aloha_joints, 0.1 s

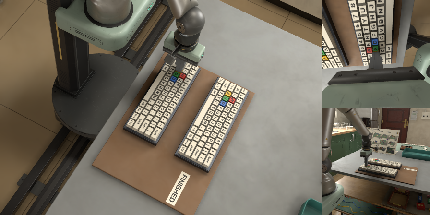R joints 41 7 19 131 -3 43 70, 365 -136 901, 0 1 -100, -100 0 0, 0. Torso joints 440. Camera 594 -966 2166, -15 47 -87, 88 46 10
[0.708, 0.118, 0.325, 2.284, -0.047, 0.747, 1.224, 0.00, 0.440]

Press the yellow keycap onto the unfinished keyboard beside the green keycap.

[0.703, 0.135, 0.323, 2.290, -0.058, 0.726, 1.235, 0.00, 0.440]
